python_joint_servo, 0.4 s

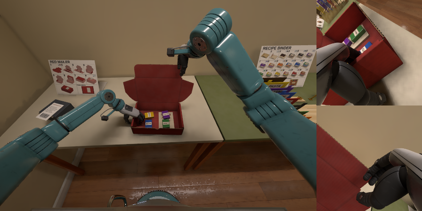R joints 73 18 -44 104 28 -104 50, 571 -99 315, 18 3 -98, 98 -1 18, 26, tips 15 26 124, 21 67 125, 4 67 126. L joints 53 31 -55 76 84 -68 -60, 500 137 17, 0 1 -100, -5 100 1, 51, tips 15 -13 125, 22 -79 125, 4 -80 125. Torso joints 331. Base. Head 0 48. Camera 137 0 566, 67 0 -74, 0 -100 0
right.servo_j([1.275, 0.317, -0.775, 1.811, 0.495, -1.807, 0.865])
right.gripper.move(0.026)
right.move_thumb(0.015, 0.026, 0.124)
right.move_index(0.021, 0.067, 0.125)
right.move_middle(0.004, 0.067, 0.126)
left.servo_j([0.919, 0.542, -0.961, 1.326, 1.462, -1.186, -1.044])
left.gripper.move(0.051)
left.move_thumb(0.015, -0.013, 0.125)
left.move_index(0.022, -0.079, 0.125)
left.move_middle(0.004, -0.080, 0.125)
torso.move(0.331)
base.move(0.000, 0.000, 0.000)
head.move(-0.001, 0.837)

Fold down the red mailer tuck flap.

right.servo_j([1.362, 0.210, -0.917, 1.553, 0.409, -1.630, 0.899])
right.move_index(0.021, 0.068, 0.125)
right.move_middle(0.004, 0.068, 0.126)
left.servo_j([0.918, 0.536, -0.975, 1.315, 1.442, -1.184, -1.038])
left.gripper.move(0.053)
left.move_index(0.021, -0.083, 0.126)
left.move_middle(0.004, -0.081, 0.125)
torso.move(0.330)
head.move(-0.003, 0.839)
